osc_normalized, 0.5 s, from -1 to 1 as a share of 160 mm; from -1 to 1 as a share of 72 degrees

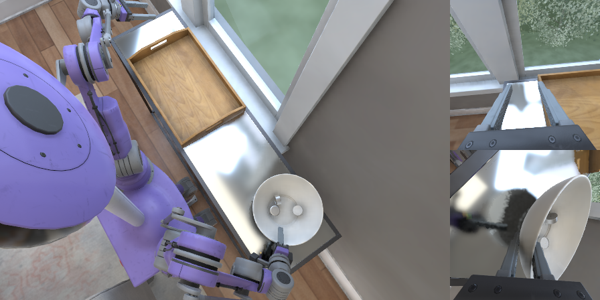R 274 -318 866, 49 41 -77, 59 49 64, 20. L 325 675 989, 84 0 -55, -1 -100 0, 56. Camera 92 -206 1960, 17 23 -96, 83 -55 2

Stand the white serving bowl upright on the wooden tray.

[0.002, 0.070, 0.217, 0.002, -0.002, 0.024, 0.99, 0.000, 0.000, 0.000, 0.000, 0.000, 0.000, -0.38]
